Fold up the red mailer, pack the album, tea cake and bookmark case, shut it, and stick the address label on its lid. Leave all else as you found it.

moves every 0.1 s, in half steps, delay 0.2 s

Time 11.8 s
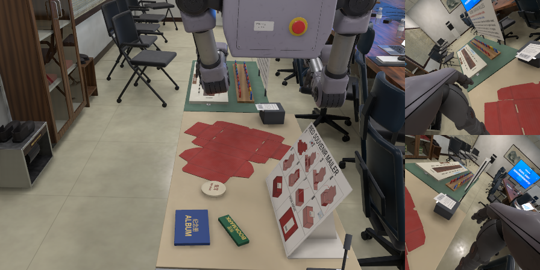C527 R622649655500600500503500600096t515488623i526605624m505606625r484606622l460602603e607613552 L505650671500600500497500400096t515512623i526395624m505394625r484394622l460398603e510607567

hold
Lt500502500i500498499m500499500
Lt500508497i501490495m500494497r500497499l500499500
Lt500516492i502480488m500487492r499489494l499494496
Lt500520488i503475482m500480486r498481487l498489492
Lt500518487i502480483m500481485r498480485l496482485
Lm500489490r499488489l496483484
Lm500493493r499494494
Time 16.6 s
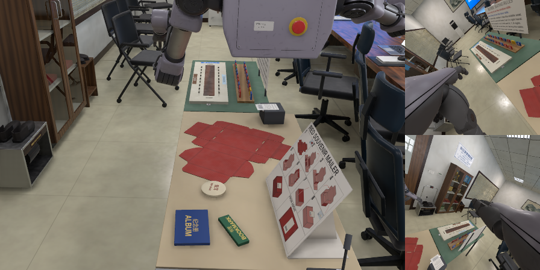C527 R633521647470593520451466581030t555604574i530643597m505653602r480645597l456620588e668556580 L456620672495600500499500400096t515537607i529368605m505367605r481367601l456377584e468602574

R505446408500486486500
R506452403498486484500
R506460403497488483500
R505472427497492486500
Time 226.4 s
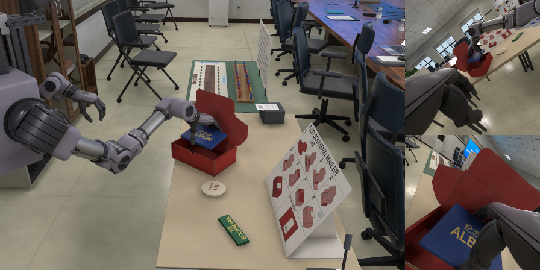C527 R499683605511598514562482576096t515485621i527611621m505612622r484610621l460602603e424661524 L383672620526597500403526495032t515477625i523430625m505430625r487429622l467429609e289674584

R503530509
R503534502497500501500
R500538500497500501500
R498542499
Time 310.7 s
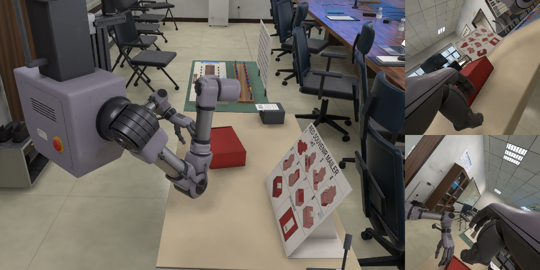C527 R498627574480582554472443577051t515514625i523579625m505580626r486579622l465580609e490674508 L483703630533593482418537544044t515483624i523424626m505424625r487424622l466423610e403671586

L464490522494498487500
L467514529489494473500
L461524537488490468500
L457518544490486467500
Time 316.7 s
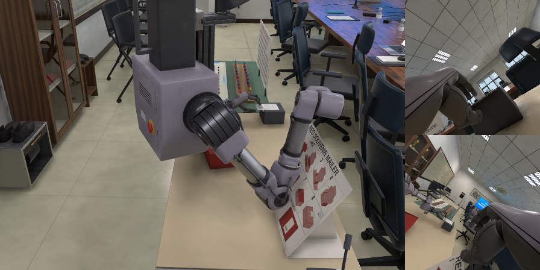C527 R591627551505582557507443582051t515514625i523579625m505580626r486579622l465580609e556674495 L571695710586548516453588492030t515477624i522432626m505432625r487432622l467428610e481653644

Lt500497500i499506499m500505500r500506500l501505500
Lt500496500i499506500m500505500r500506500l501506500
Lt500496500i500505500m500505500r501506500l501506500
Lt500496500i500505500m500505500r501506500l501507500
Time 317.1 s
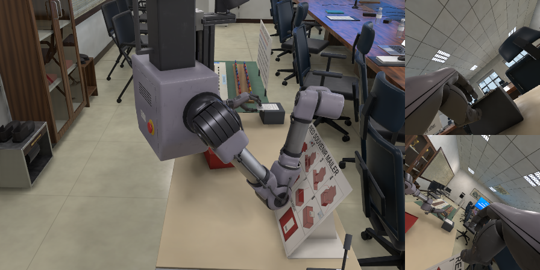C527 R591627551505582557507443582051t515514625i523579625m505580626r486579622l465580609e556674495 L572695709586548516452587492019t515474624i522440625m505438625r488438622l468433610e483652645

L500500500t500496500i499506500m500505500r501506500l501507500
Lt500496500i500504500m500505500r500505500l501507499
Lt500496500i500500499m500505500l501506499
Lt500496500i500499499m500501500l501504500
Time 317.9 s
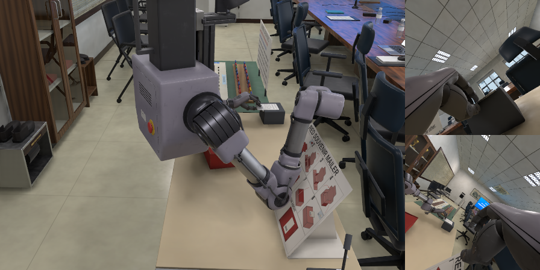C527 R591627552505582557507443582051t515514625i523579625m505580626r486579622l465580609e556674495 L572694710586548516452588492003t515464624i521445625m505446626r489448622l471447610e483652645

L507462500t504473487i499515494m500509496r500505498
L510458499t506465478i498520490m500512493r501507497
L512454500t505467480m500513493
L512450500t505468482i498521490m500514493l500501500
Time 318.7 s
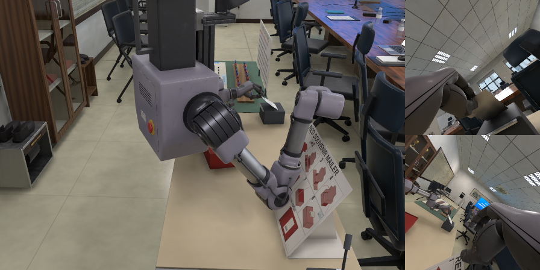C527 R591627551505582557507443582051t515514625i523579625m505580626r486579622l465580609e556674495 L576678710586549516452587491000t515456622i521448625m505447626r489455619l472451610e471656644

L539464430498514506500
L550478409498518506500
L552484403500516507500
L546488404500516507500
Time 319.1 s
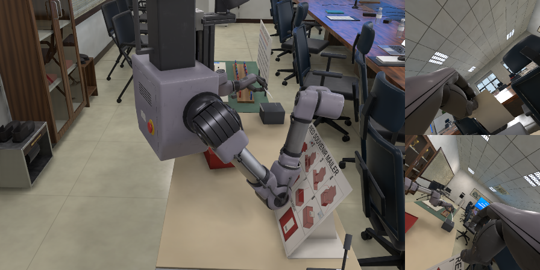C527 R590627552505582557507443582051t515514625i523579625m505580626r486579622l465580609e556674495 L580668703585551512450586494000t515457622i521448625m505448625r489454620l472451610e467657644

L543490401501516506500
L541492400499514504500
L539490401501512503500
L536488397502510501500
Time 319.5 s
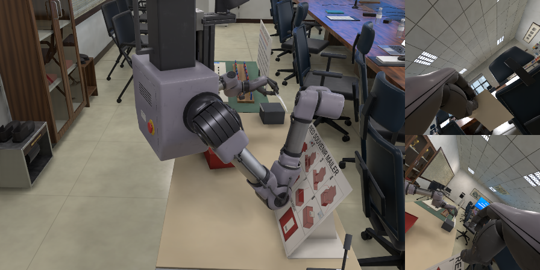C527 R591627552505582557507443582051t515514625i523579625m505580626r486579622l465580609e556674495 L590665682584555501445584500000t515457622i521448625m505448625r489454620l472451610e470665637

L532488397502510501500
L526486398501508498500
L525486397501506496500
L520486393500502493500t503480491i499515493
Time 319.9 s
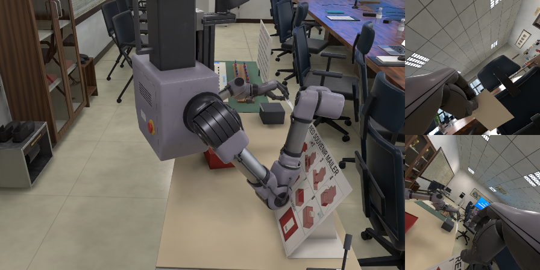C527 R591627551505582557507443582051t515514625i523579625m505580626r486579622l465580609e556674495 L597663660583556495444583505000t515457622i521448625m505448625r489454620l472451610e475673626

L513488393499496490500
L496500397497490483500
L482510407496486481500
L482512443497490486500t503477489i499516492m500511494
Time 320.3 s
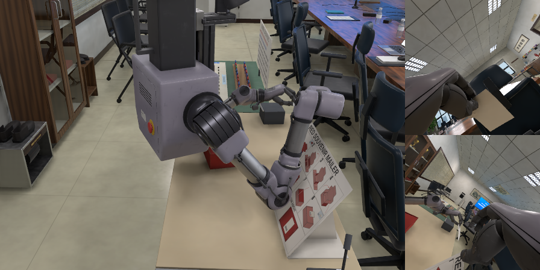C527 R591627552505582557507443582051t515514625i523579625m505580626r486579622l465580609e556674495 L601660638585552495448585506000t515457623i521448625m505448625r489454620l472451610e480683608

L493504478t503478490i499515493
hold
Lt503479491
B499500501
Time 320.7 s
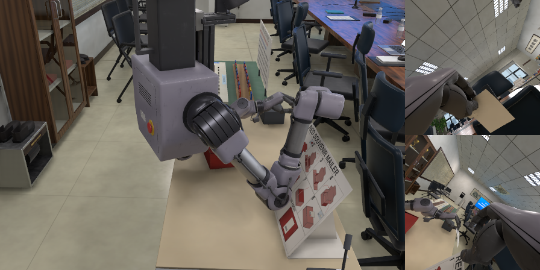C527 R590627551505582557507443582051t515514625i523579625m505580626r486579622l465580609e556674495 L598661625590544500456590500000t515457623i521448625m505448625r489454620l472451610e478688590

B493498506
B483494515
B470490526
B458486535
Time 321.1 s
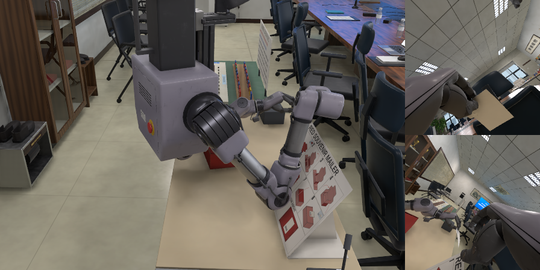C527 R590626552504582557507443582051t515514625i523579625m505580626r486579622l465580609e555674495 L598660626590543500457590500000t515457623i521448625m505448625r489454620l472451610e477688590

B449483543
B443480550
B439478553
L501502498500498500500 B439478553
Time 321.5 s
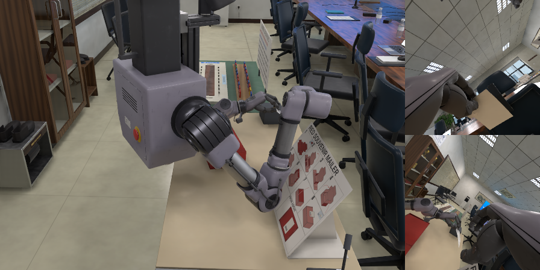C527 R574627551499582557499443582051t515514625i523579625m505580626r486579622l465580609e545674491 L575660625590544508457590496000t515457623i521448625m505448625r489454620l472451610e458688578

B440479552
B445481548
B453484541
B462487533
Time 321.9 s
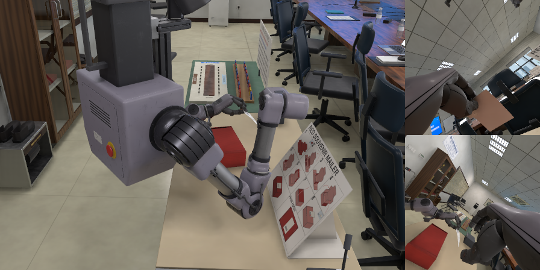C527 R549627546490582556486443581051t515514625i523579625m505580626r486579622l465580609e530674482 L538661619587544523458590489000t515457623i521448625m505448625r489454620l472451610e431688555

B474491523
B486495513
hold
hold
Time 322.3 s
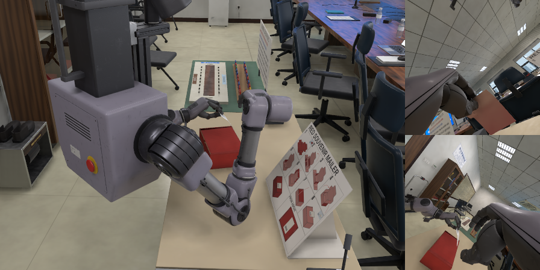C527 R534627541485582555478443579051t515514625i523579625m505580626r486579622l465580609e521674476 L515661613584544531459590485000t515457623i521448625m505448625r489454620l472451610e415688538

Lt503480491
hold
L497502498
hold
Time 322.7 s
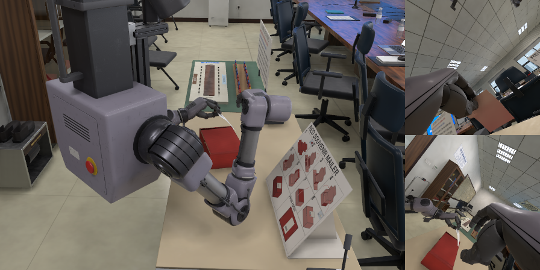C527 R533626541484582555478443579051t515514625i523579625m505580626r486579622l465580609e521674475 L515661613584544532459590485000t515458623i521448625m505448625r489454620l472451610e414688537

hold
hold
L502504501
L508526505500504500500
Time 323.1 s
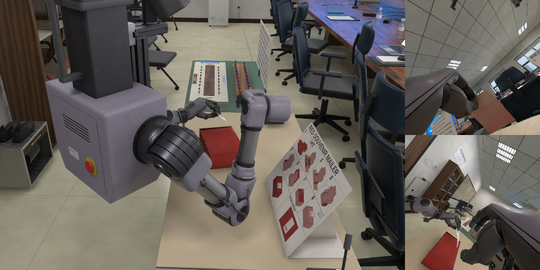C527 R533627541484582555478443579051t515514625i523579625m505580626r486579622l465580609e521674475 L514661613584544532459590485000t515458623i521448625m505448625r489454620l472451610e414688537

L514548512500508500500
L516558513500508500500
L514556512500508500500t503481491i499516492m500512493
L510550507
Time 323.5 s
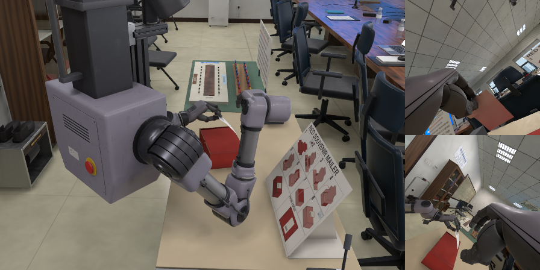C527 R533627541484582555478443579051t515514625i523579625m505580626r486579622l465580609e521674475 L516666614585544530459590486000t515458623i521448625m505448625r489454620l472451610e413688539

L501542503t504479490i499517492
L488534497t504480491i499516492
L479532496
L476528496499500497500
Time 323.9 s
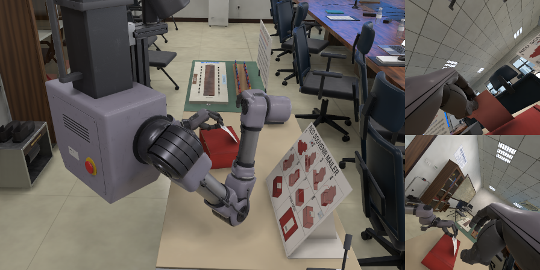C527 R533627541484582555478443579051t515514625i523579625m505580626r486579622l465580609e521674475 L518676615586543527458590487000t515458623i521449624m505448625r489454620l472451610e411687543

L479528496
L482528495
L483530496
L488528497501502498500
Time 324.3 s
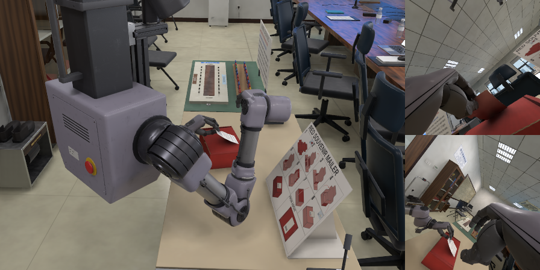C527 R533627541484582555478443579051t515514625i523579625m505580626r486579622l465580609e521674475 L514682614586543527459590487000t515458623i521449624m505448625r489454620l472451610e404687543

L491524499502502497500
L493524500502500497500
L494522498501500496500
L496516499t503479490m500512493
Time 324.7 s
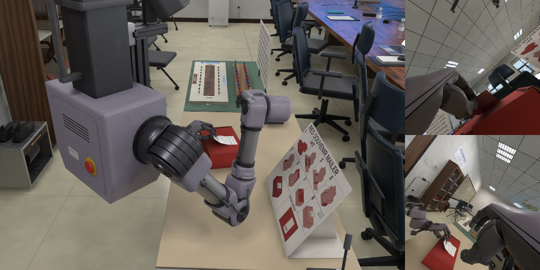C527 R533627541484582555478443579051t515514625i523579625m505580626r486579622l465580609e521674475 L511688614587541527460591488000t515458623i521449624m505448625r489454620l472451610e400687544

Lt503475488i499518491m500513493r500502499
Lt504471485i498520489m500513492
Lt504469484i498521489m500514492r500503499
L503500499499500502500t503476489i499516492m500511494r500502499
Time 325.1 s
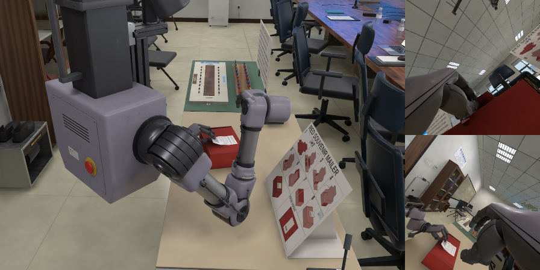C527 R533627541484582555478443579051t515514625i523579625m505580626r486579622l465580609e521674475 L510691613588539527462592488000t515458623i521449624m505449625r489453620l472451610e399686546

L504496501497502512500t501492497i500506498m500504498r500501500
L509490501496502521500t500501500i500499500m500499500r500499500
L512482503492502526500l500499500
L514480504492500531500t500501500i500499500m500499500r500498500l500498500
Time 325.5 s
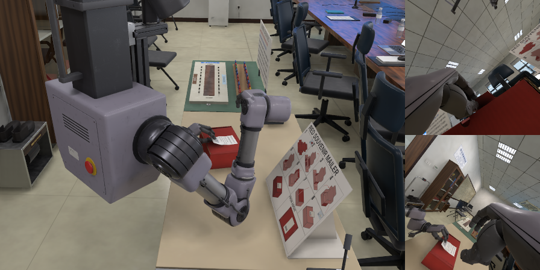C527 R533627541484582555478443579051t515514625i523579625m505580626r486579622l465580609e521674475 L510691613587542526459591488000t515459623i521449625m505449625r489453620l472451610e399687545

L514480504492500533500i500499500m500499500r500498500
L516482505491500535500t500503500i500497500m500497500r500496500l499496500
L517486507490500537500t500508500i501492500m500492500r499491500l498492500
L519488508491500535500t500514500i501489500m500489500r499487501l497488501
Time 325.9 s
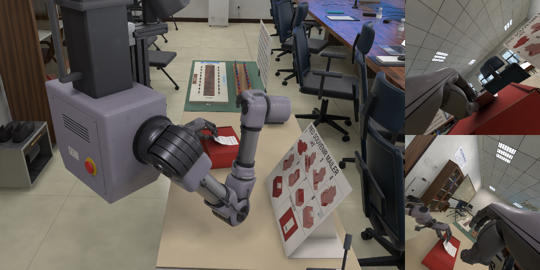C527 R533627541484582555478443579051t515514625i523579625m505580626r486579622l465580609e521674475 L512688614576561522441579485000t515461623i521447625m505447625r489451620l471450610e408688541

L520490506491502535500t500518500i501487500m500487500r499485501l497487500
L522492507491502535500t500520500i501488501m500488501r499489501l497486500
L522494507491502535500t500520499i501488501m500488500r499488501l498490500
L523496505491502535500t500519498i501489500m500489500r499488501l497486500
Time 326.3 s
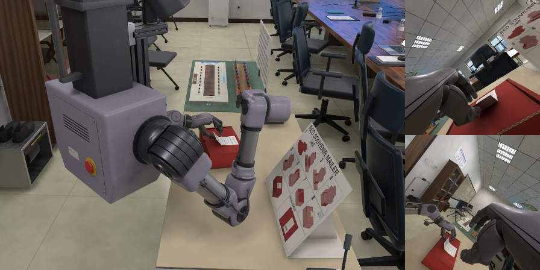C527 R533627541484582555478443579051t515514625i523579625m505580626r486579622l465580609e521674475 L516686615559579517423561480023t515474624i522436625m505436625r488438621l469438610e421686543

L521500504491502535500t500517498i501489500m500489500r499487500l498488499
L518504505491502535500t500515498i501489500m500489500r499487500l498490500
L514506504491502535500t500512499i501489500m500489500r499487500l498492500
L511506502491502535500t500513499i501489500m500489500r499488500l498492499
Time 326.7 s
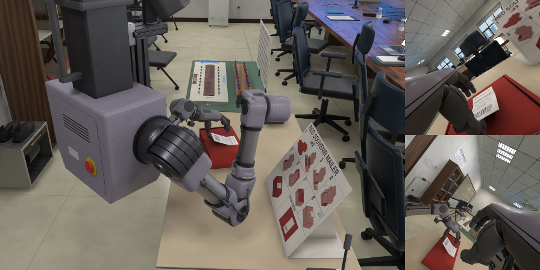C527 R533627541484582555478443579051t515514625i523579625m505580626r486579622l465580609e521674475 L519686616538592510410539478061t516497622i523421625m505421625r486422622l465421610e435680547

L507510500491502535500t500512499i501489500m500490500r499489500l498491497
L507512500491504535500t499507500m500493500l498492497
L506512502492504533500t499494503
L504510501492502533500t500489503
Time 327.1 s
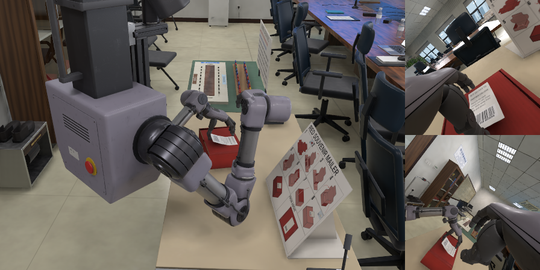C527 R533627541484582555478443579051t515514625i523579625m505580626r486579622l465580609e521674475 L521688616513599504403514478091t516513621i525407626m505407625r485406622l463410609e447672551

L503510499493502529500t500490502
L501510498
L499512497
Lt500499500
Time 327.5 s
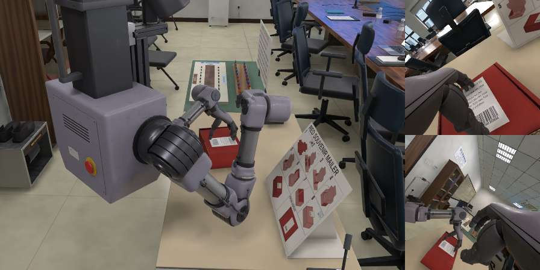C527 R533627541484582555478443579051t515514625i523579625m505580626r486579622l465580609e521674475 L521691616490600498403490480087t515505624i525403625m505404625r485403622l462404606e455664554

hold
Lm500498501
hold
hold
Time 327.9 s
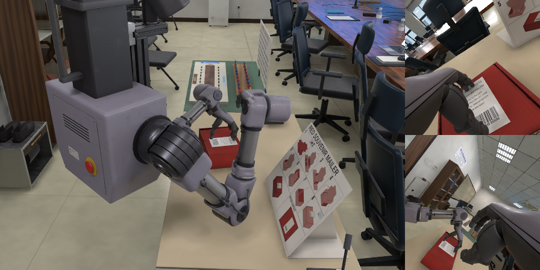C527 R533627541484582555478443579051t515514625i523579625m505580626r486579622l465580609e521674475 L521691616490599498403490480084t515503624i525403625m505404625r485403622l462404606e456663554

L491496485t500502500i500498500m500495501r500498500l500499499
L483482475t500504500i500496500m500493501r500496500l500498499
L469484475i500497500
L457496486i500499500m500499500
L466516494m500501499
